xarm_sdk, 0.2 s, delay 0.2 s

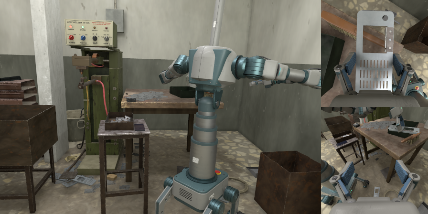R 468 -62 951, -23 93 -28, 97 23 0, 96. L 574 332 893, 51 -13 -85, -25 -97 0, 85. Base. Camera -1100 -650 1106, 72 66 -22, 68 -73 3
right.set_servo_cartesian([468.4, -61.6, 950.7, -179.0, -73.9, 102.6])
right.set_gripper_position(846)
left.set_servo_cartesian([574.1, 332.1, 892.9, -179.9, -31.7, -14.4])
left.set_gripper_position(756)
base.move(0.0, 0.0, 0.0)

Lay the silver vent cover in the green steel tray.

right.set_gripper_position(850)
left.set_servo_cartesian([601.9, 406.5, 894.7, -179.4, -32.2, 2.0])
left.set_gripper_position(672)
base.move(0.1, 0.0, 0.0)
